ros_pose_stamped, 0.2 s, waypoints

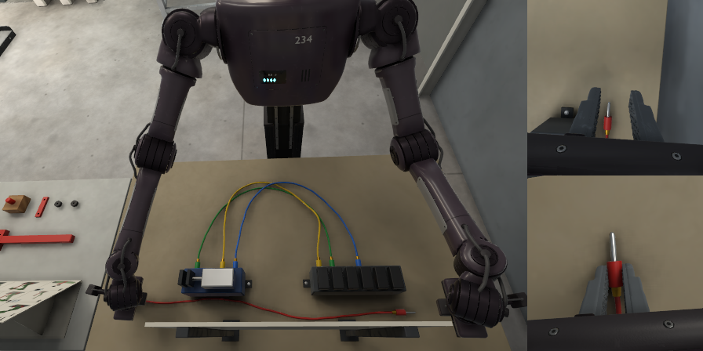R 587 -492 18, -2 -37 -93, -100 5 0, 14. L 627 385 162, 0 33 -95, 100 -2 0, 29. Base. Camera 678 -27 922, -50 -5 -86, 0 100 -6
right_pose: {position: {x: 0.5872, y: -0.4915, z: 0.0183}, orientation: {x: 0.677, y: -0.711, z: 0.131, w: 0.139}}
right_gripper: {position: 0.0144}
left_pose: {position: {x: 0.6266, y: 0.3850, z: 0.1620}, orientation: {x: -0.703, y: -0.692, z: -0.117, w: 0.117}}
left_gripper: {position: 0.0293}
base: {forward: 0.0000, left: 0.0000, turn_left: 0.000}

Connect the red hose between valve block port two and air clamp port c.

right_pose: {position: {x: 0.5884, y: -0.4619, z: 0.0195}, orientation: {x: 0.677, y: -0.711, z: 0.131, w: 0.139}}
right_gripper: {position: 0.0004}
left_pose: {position: {x: 0.6265, y: 0.3852, z: 0.1620}, orientation: {x: -0.703, y: -0.692, z: -0.117, w: 0.117}}
base: {forward: -0.0002, left: 0.0001, turn_left: 0.000}
